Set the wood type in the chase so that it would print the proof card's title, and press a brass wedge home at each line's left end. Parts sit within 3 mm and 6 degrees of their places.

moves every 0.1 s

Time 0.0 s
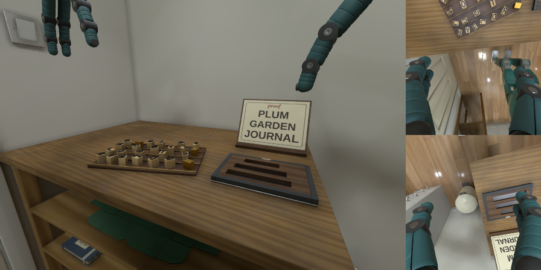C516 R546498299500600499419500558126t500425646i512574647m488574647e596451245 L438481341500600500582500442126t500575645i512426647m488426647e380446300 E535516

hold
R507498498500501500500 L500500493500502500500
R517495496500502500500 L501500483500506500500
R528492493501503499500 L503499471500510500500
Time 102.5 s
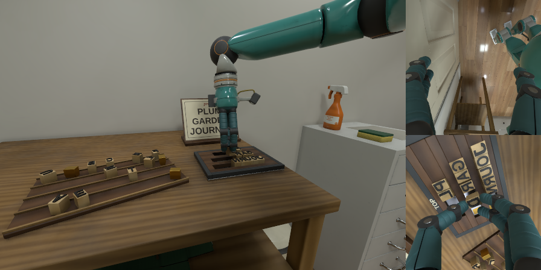C516 R515537359506598481493481402015t500484645i512517647m488514646e578467340 L423481184500600500596500527126t500575645i512426647m488426647e417451115 E454516

R500502500499502499500
R500505501498504498500
R500507501498504497500
R499506501
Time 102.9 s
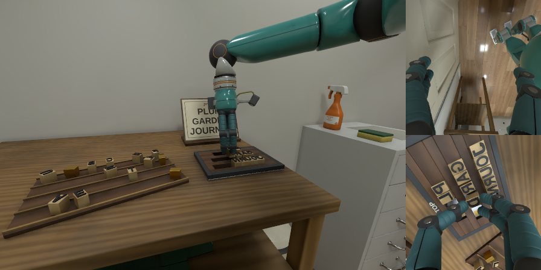C516 R515539360507597479488479403015t500484645i512517647m488514646e577468340 L423481184500600500596500527126t500575645i512426647m488426647e417451115 E454516

R499505502
R500502503
R500501501502500501500
R501501499506500502500
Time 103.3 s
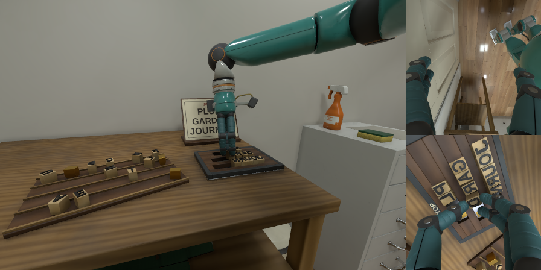C516 R515540360507598479488480403014t500484645i512518647m488514646e577469340 L423481184500600500596500527126t500575645i512426647m488426647e417451115 E454516

R502501498509500503500
R503501498509500503500t500502500i500493498
R504501499508500502500
R504501499507500502500
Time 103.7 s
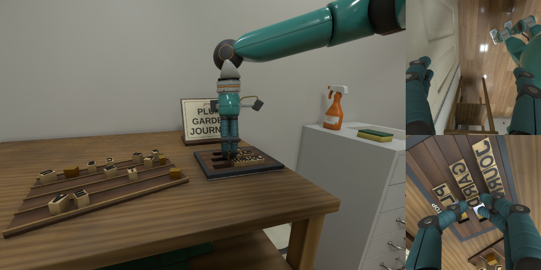C516 R516541360504600492488493401015t500483646i512517647m488514646e582465338 L423481184500600500596500527126t500575645i512426647m488426647e417451115 E454516

R503500499505500501500
hold
hold
hold
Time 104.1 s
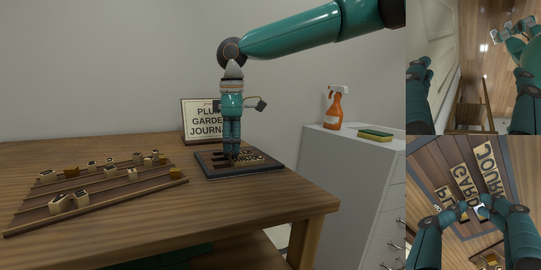C516 R517541360503600497488497401015t500483646i512517647m488514646e583464337 L423481184500600500596500527126t500575645i512426647m488426647e417451115 E454516

Rt500502499i500497499
Rt500499500i500499500
R500500501t500498500i500502500m500502500
R500498501t500497500i500503500m500503500
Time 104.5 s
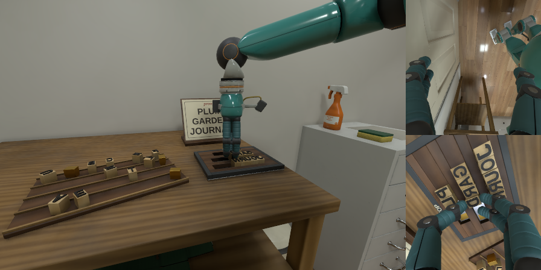C516 R517541360503600496488497401018t500482646i512518647m488515646e583464337 L423481184500600500596500527126t500575645i512426647m488426647e417451115 E454516

R499491500500501500500t500496500i500504500m500505500
R497483498500503500500
R490480493501508500500
R480482487501514500500m500502501
